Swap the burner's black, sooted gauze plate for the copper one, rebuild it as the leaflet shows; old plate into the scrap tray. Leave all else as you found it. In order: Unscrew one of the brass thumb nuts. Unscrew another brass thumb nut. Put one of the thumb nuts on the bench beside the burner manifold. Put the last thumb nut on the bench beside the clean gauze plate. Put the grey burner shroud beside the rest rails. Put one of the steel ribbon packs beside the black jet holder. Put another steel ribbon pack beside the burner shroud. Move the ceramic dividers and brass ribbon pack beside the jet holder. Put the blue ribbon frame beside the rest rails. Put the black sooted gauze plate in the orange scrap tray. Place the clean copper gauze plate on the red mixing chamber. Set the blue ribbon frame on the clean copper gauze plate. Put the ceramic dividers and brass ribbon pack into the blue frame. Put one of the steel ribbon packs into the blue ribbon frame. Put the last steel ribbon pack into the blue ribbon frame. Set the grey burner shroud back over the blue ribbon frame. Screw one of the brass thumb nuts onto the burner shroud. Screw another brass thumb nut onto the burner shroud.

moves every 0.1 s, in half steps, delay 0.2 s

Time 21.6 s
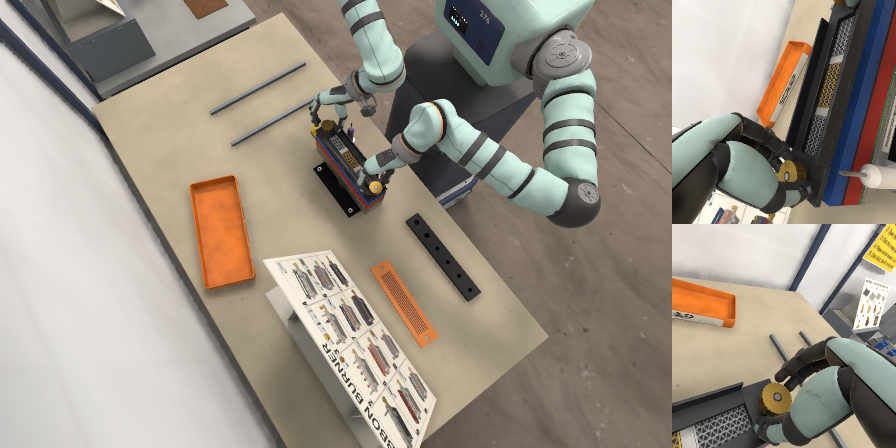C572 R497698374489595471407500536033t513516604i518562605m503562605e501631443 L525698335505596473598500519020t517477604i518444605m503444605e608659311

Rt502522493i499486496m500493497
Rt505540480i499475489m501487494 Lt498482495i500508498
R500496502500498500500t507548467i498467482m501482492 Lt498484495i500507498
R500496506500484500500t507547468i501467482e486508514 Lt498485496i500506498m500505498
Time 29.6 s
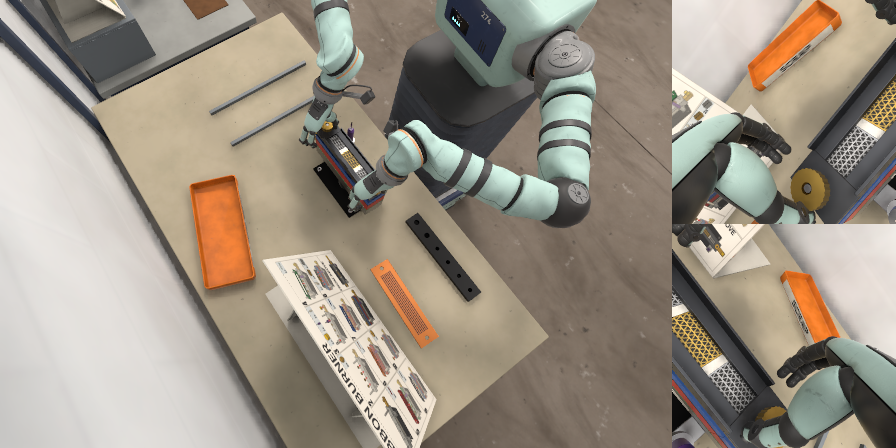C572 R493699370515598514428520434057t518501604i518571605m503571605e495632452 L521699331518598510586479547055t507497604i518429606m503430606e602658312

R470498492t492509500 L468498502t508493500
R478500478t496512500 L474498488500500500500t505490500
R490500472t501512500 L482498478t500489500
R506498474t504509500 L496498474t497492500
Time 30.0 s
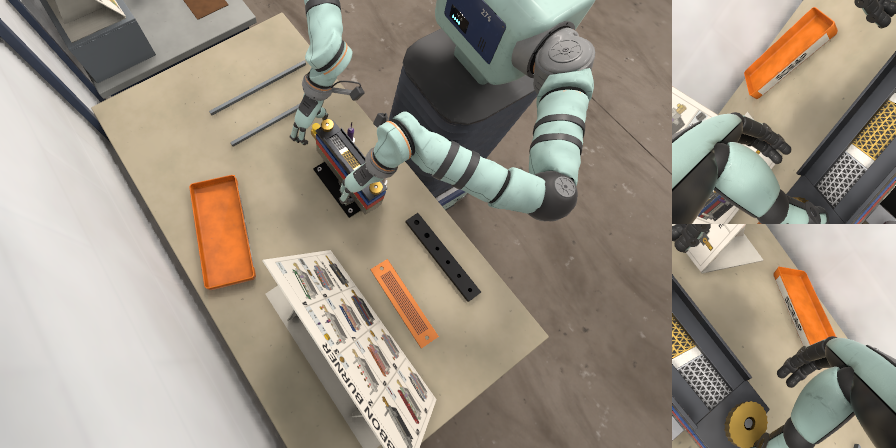C572 R488699369515598514428521434055t506503604i518571605m503571605e495634451 L515699332519598510586479547055t518497604i518429606m503430606e597659314

R520494480t505504500 L508494476t495494500
R526494490t505500501 L518494482t495499500
R526496500t504497501 L522494490t496501501
R522498512t503496501 L524496500t496503501
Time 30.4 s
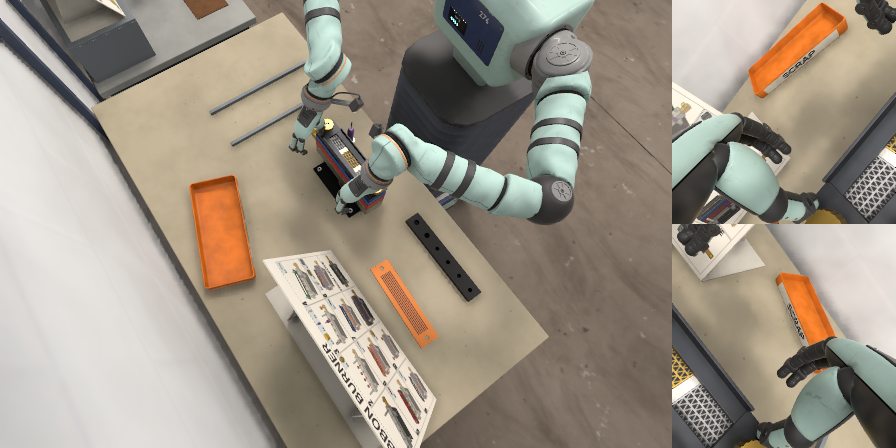C572 R490699364515598514428521434046t511512604i518571605m503571605e497634447 L515699326518598510586479547046t515488604i518429606m503430606e599659313

R520498520t502494500 L524498508t497504501
R514498528t500492500 L522496518t499505500
R504498532t498492500 L516494524t500504500
R492496530t496493500 L506494520t502504500
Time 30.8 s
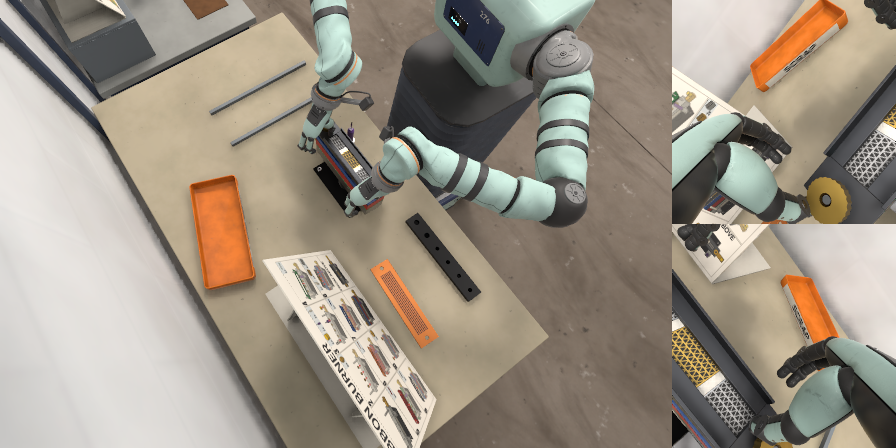C572 R494699366515598514428521434047t517511605i518571605m503571605e497632449 L520700327518598510586479547047t510489605i518429606m503430606e604659312

R482496526t493495500 L500496512t504504500
R484498518t491498499 Lt505503500
R490498510t490503499 Lt506502500
Rt492507500 Lt507501500
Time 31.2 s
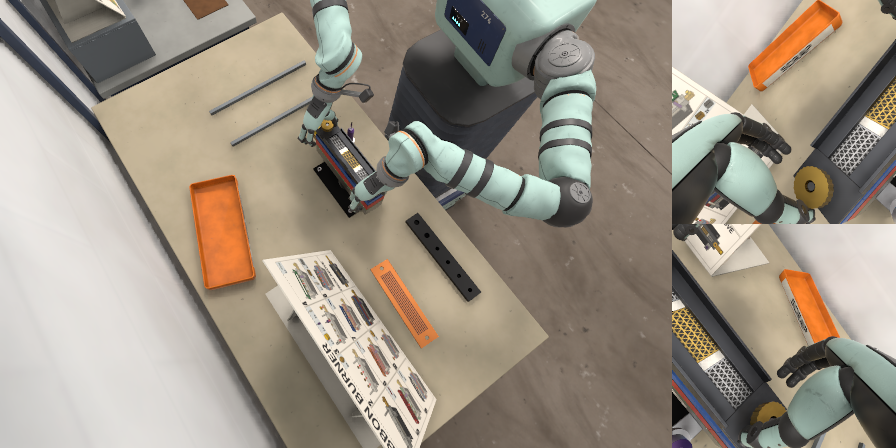C572 R493699370515598514428520434058t516500604i518571605m503571605e495632453 L521699329518598510586479547051t509493604i518429606m503430606e604658312

Rt494508500
Rt496509500 Lt507498500
Rt498510500 Lt507497500
Rt500511500 Lt507496500
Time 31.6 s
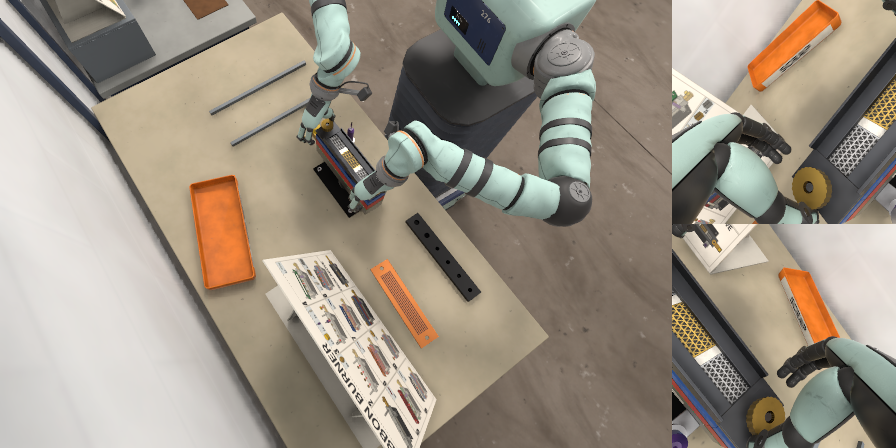C572 R493699371515598514428521434057t509501604i518571605m503571605e495632453 L521699329518598510586479547054t511495604i518429606m503430606e604659312

Rt501512500 Lt507496500
R494496502t502513500 Lt507495500
Rt503514500
Rt503515500 Lt508495500
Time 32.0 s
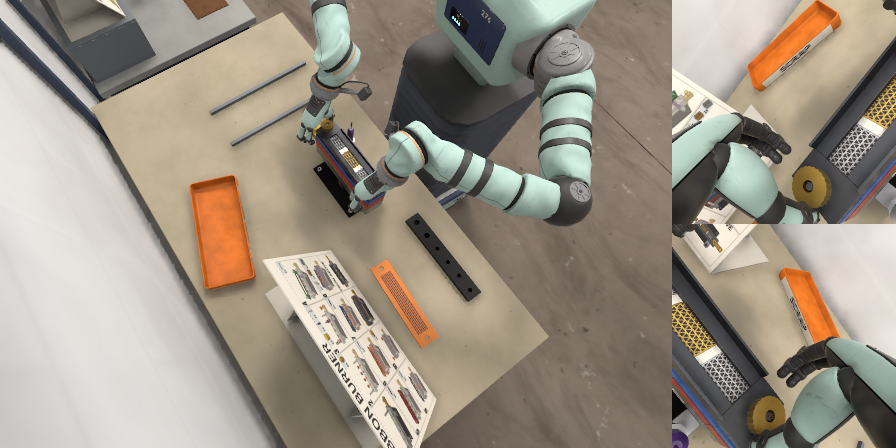C572 R493699371515598514428521433055t509503604i518571605m503571605e495632453 L522699329518598510586479547053t511495604i518429606m503430606e604659312

R492496500t504515500 Lt508494500
R482496498t504516500 L492496514
R472498496t505517500 L486498524t508493500
R470498488t506519500 L476498522
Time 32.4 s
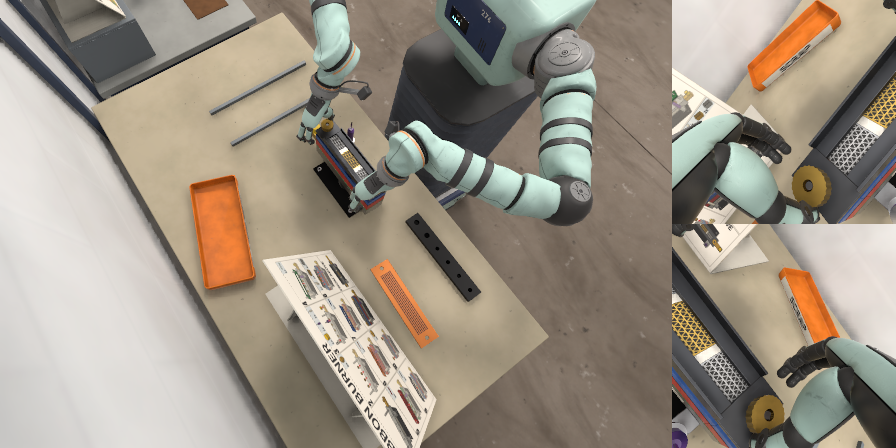C572 R492699371515598514428521433056t509502604i518571605m503571605e495632453 L522699330518598510586479547053t511495604i518429606m503430606e604659312

R476498478t508519500 L468498512t508490500
R490500472t510514499 L468498496t503488500
R504498472t505501500 L478496484t498490500
R518494480t499491501 L490494480t496495500
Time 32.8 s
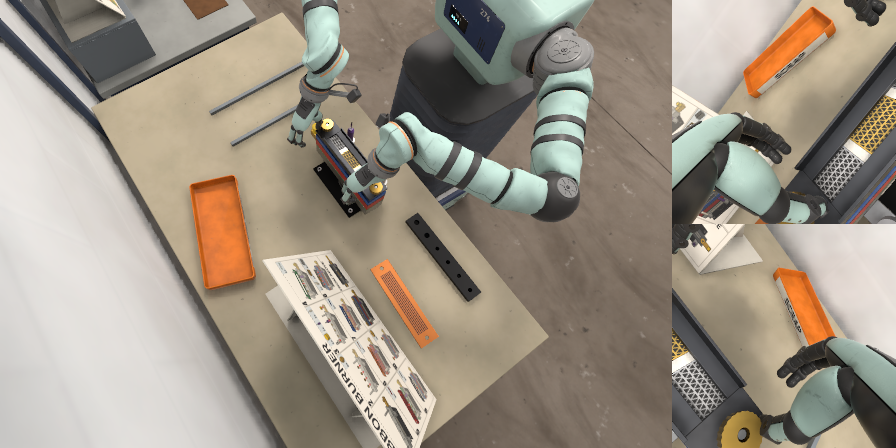C572 R487700367516598514428521433038t514520604i518571605m503571605e496634450 L515700332519598510586479547048t521490604i518429606m503430606e598659313

R526494490t497488501 L500494480t494503501
R528496502 L510496482t495506501
R524496512 L516496484t496506500
R518498520t499496500 L522496492t496506500
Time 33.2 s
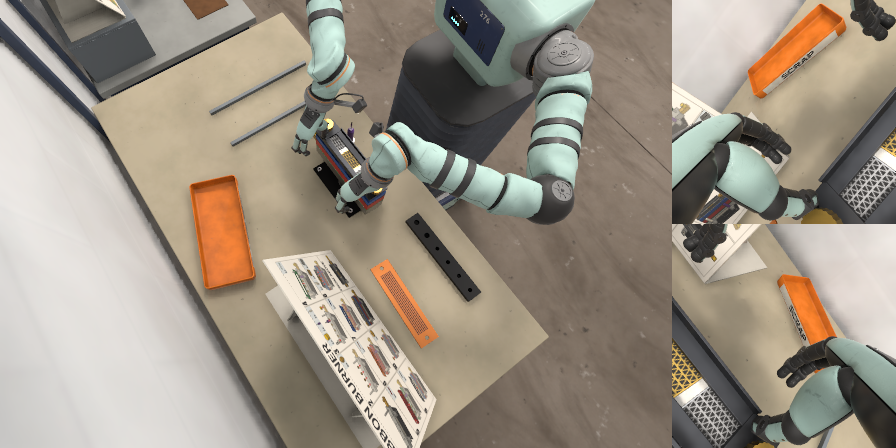C572 R492699364515598514428521433046t514512605i518571605m503571605e498634447 L515700327518598510586479547045t516487605i518429606m503430606e598660313

R514498528t498494500 L528496504t497506500
R504498532t496493499 L526496518t498506500
R490496532t495493499 L518496526
R478496526t492493499 L504496530t501503499
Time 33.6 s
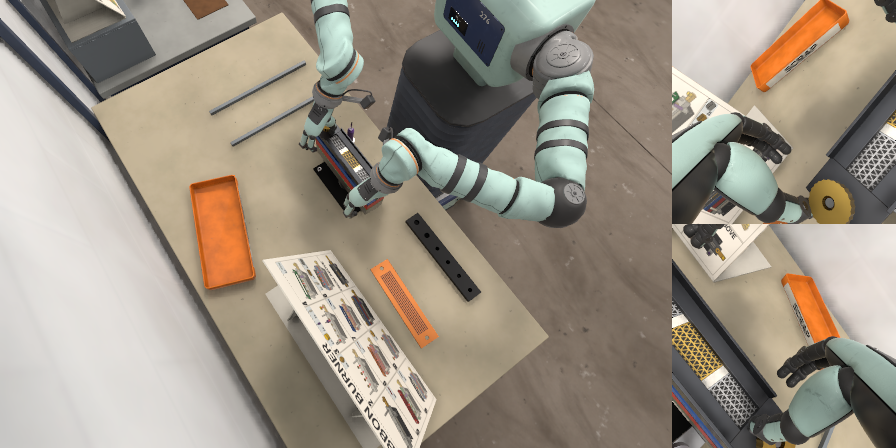C572 R495699367515598514428520434047t518511605i518571605m503571605e496632450 L520700326518598510586479547050t511492605i518429606m503430606e603659312

R468498518t489497500 L492496532t503502499
R466498504t488503500 L480496526t504500500
R466496492t488508500 L472496516t506497501
R474498478t493513500 L466498502t507494501
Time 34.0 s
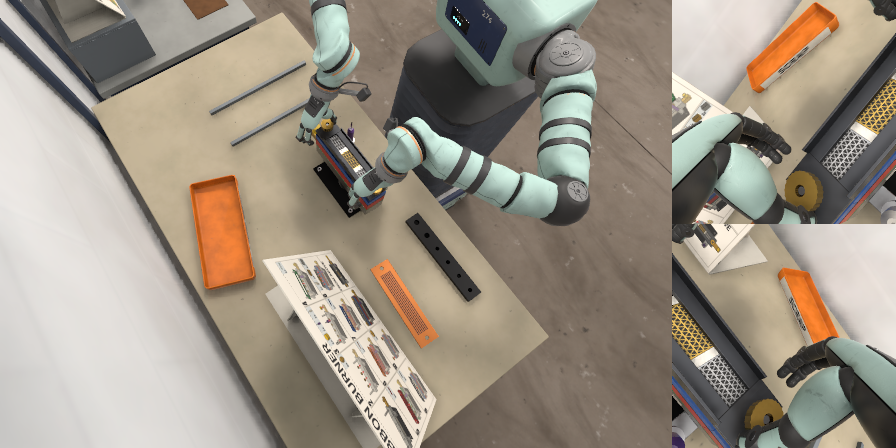C572 R491699371515598514428520434062t513496604i518571605m503571605e495632453 L520699332518598510586480547057t508499604i518429606m503430606e601659313

R488502470t500512500 L468498486t505490500
R504500472t504510500 L482498476t500488500
R520496480t505505500 L498496472t497489500
R530492492t506500501 L512494474t495493500
